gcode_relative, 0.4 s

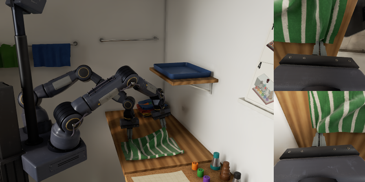R 658 -304 83, 20 -13 -97, -81 53 -24, 2. L 481 -177 31, 0 0 -100, -84 55 0, 2. Base. Camera -507 -1202 729, 69 67 -27, 69 -72 -1

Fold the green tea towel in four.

T1 G91 G1 X15.1 Y-5.5 Z-10.6 A0.7 B0.9 C0.0 S0.0
T2 G91 G1 X12.7 Y-7.0 Z-2.7 A0.0 B0.0 C0.0 S1.0
